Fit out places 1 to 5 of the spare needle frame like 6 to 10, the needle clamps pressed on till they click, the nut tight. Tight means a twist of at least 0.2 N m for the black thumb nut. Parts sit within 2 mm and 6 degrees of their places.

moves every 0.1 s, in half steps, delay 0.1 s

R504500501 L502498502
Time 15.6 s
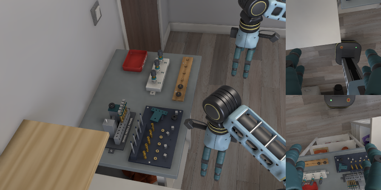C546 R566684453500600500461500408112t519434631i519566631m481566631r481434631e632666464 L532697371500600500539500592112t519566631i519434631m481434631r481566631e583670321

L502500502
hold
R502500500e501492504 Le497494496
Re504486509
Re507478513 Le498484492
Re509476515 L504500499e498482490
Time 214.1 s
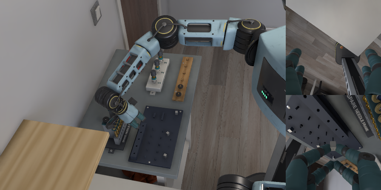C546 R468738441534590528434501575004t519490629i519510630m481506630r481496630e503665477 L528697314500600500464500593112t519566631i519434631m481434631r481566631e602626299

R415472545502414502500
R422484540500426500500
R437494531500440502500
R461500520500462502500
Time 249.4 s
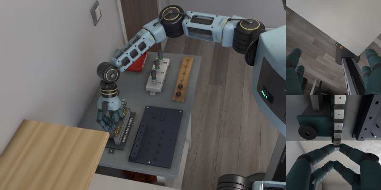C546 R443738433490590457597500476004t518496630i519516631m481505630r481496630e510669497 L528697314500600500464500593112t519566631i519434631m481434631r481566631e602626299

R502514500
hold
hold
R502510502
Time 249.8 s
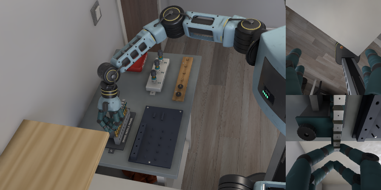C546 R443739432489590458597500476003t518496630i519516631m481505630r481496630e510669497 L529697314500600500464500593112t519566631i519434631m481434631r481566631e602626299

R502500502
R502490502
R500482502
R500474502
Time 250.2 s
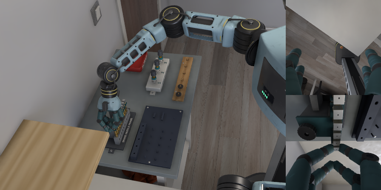C546 R443738433490590458597500476004t518495630i519515631m481505630r481496630e510669497 L528697314500600500464500593112t519566631i519434631m481434631r481566631e602626299

R504478501
hold
R502494500
hold
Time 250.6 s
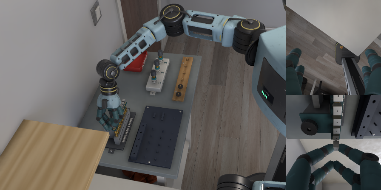C546 R443735433490590457597500476004t519495630i519515631m481505630r481496630e511668498 L528697314500600500464500593112t519566631i519434631m481434631r481566631e602626299

hold
hold
hold
hold
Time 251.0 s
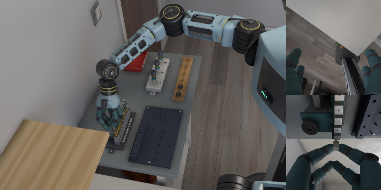C546 R442735433490590457597500476004t519495630i519515631m481505630r481496630e511668498 L528697314500600500464500593112t519566631i519434631m481434631r481566631e602626299

hold
R504506499t500518491i500467480m500473481r500527481
R506512499t500514493i500472484m500478486r500522486e497496496
R508518498t500512495i500476488m500481489r500519489
R508516500t500510496i500479490m500484491r500516491
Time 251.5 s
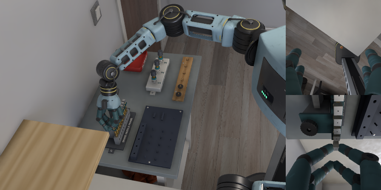C546 R443736433490590457597500476004t519495631i519515630m481505630r481495630e510668498 L528697314500600500464500593112t519566631i519434631m481434631r481566631e602626299

Rt500509496i500481491m500486492r500514492
R506506501t500509496i500484492m500488493r500513493
Rt500508496i500485493m500489494r500512494
Ri500486494r500511494
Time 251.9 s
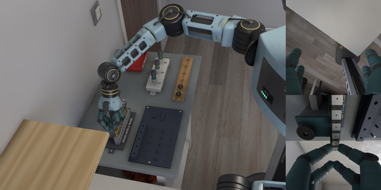C546 R443738433489590457597500476005t518493632i519514630m481506630r481495630e511668498 L528697314500600500464500593112t519566631i519434631m481434631r481566631e602626299

Rt500508497i500488495m500490495r500510495
hold
hold
Ri500489496m500491496
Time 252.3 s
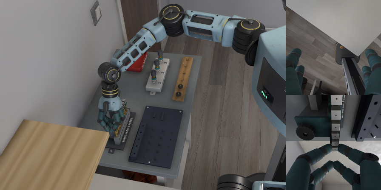C546 R443738432489590458597500476005t518492632i519514630m481506630r481495630e510668498 L528697314500600500464500593112t519566631i519434631m481434631r481566631e602626299

Rr500509496
hold
R504500499t500507497i500491496m500492496r500508496
Rt500503499i500496499m500497499r500503499
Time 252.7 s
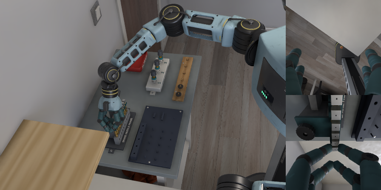C546 R443738433489590458597500476006t518493632i519514630m481506630r481494630e510668498 L528697314500600500464500593112t519566631i519434631m481434631r481566631e602626299

Rt500499500i500501500m500501500r500499500
R504498499t500497500i500503500m500503500r500497500
Rt500495500i500505500m500505500r500496500
R502496500t500484499i500514500m500514500r500486500
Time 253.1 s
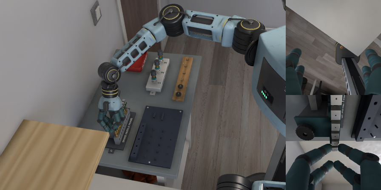C546 R443738432490590458597500476009t518490632i519516630m481508630r481493631e510668498 L528697314500600500464500593112t519566631i519434631m481434631r481566631e602626299

R502494500t500474499i500525501m500525501r500474501
R502484502t500469499i500534500m500534500r500465500
R504470501t500466499i500538500m500539500r500461500
R511456502504500499500t500475500m500533499r500467499
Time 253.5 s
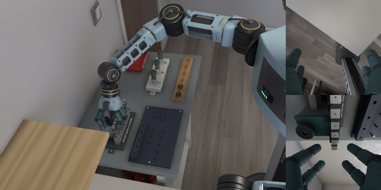C546 R444737432490590457597500476057t518465632i519538632m481530632r481470632e511667498 L528697314500600500464500593112t519566631i519434631m481434631r481566631e602626299

R522448500512500498500t501482499m500521499
R543454500525500493500i500503499
R561462500537500491500
R572468502543500490500t500499500
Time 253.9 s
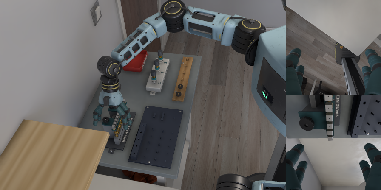C546 R447729433491593464597500476111t519438631i519564631m481561631r481439631e512663499 L528697314500600500464500593112t519566631i519434631m481434631r481566631e602626299

R575472506547500489500
R568474505542500488500
R558480505537500489500
R538486505523498493500
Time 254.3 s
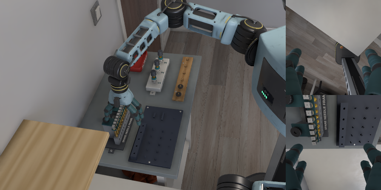C546 R459724434497599489597501476110t519437631i519563631m481563631r481437631e511658497 L528697314500600500464500593112t519566631i519434631m481434631r481566631e602626299

R519494502
hold
R504500501502500498500
hold
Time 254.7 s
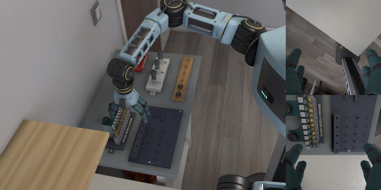C546 R464723435499600499597500476110t519437631i519563631m481563631r481437631e510656495 L528697314500600500464500593112t519566631i519434631m481434631r481566631e602626299

hold
R496500499496500501500t500504500i500496500m500496500r500504500
R492502500493498504500t500513500i500488500m500488500r500512500
R488504500491498504500i500488500m500488500r500512500
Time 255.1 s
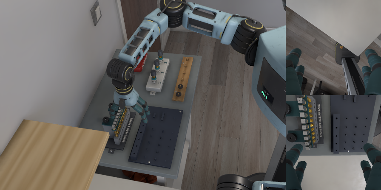C546 R464723435500600499597500476108t519438631i519562631m481562631r481438631e510656495 L528697314500600500464500593112t519566631i519434631m481434631r481566631e602626299

R486506501490498502500t500512500i500489500m500488500r500511500
R484506499488498502500t500512500i500489500m500488500r500511500
R484508499486498503500t500512500i500489500m500488500r500512500
R481508498485496505500t500512500i500489500m500488500r500511500
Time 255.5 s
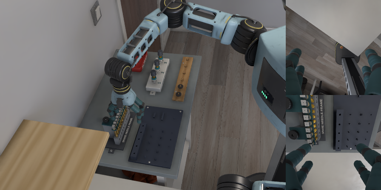C546 R461724434499600493597500478078t519454631i519548631m481547631r481452631e510657496 L528697314500600500464500593112t519566631i519434631m481434631r481566631e602626299

R479508498483496505500t500512500i500489500m500488500r500511500
R477508498483496505500t500512500i500488500m500488500r500512500
R478510500482496503500t500512500i500488500m500488500r500512500
R476510501482496503500t500512500i500488500m500488500r500512500
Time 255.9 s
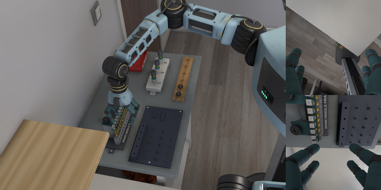C546 R457726433497599483598500480049t519469631i519535631m481533631r481465631e511659498 L528697314500600500464500593112t519566631i519434631m481434631r481566631e602626299

R475510499482496503500t500510500i500487500m500487500r500513500
R475510499482498503500t500505500i500488500m500494500r500511500
R475510499482498503500t500503500i500494500m500494500r500506500
R475510499481496506500t500503499i500497499m500496499r500503499
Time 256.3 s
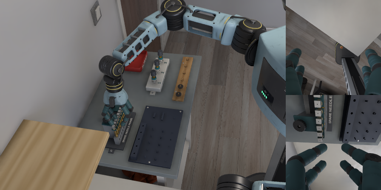C546 R452728433496596472598499482023t519482631i519520632m481520631r481480632e511662498 L528697314500600500464500593112t519566631i519434631m481434631r481566631e602626299

R476510501483496505500t500506498i500493497m500491497r500507497
R482510502487498505500t500501500i500498500m500499500r500502500
R488512500490498502500t500499501
R492514500492498502500m500502501
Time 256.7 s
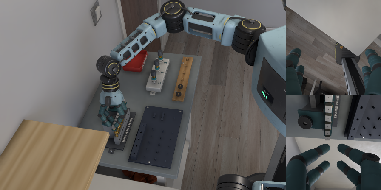C546 R447730433494592462599500485013t519486630i519515630m481514630r481485630e511665499 L528697314500600500464500593112t519566631i519434631m481434631r481566631e602626299

R494514499492498502500
R494512499492500502500t500499500
R496512499494500501500
R498510500
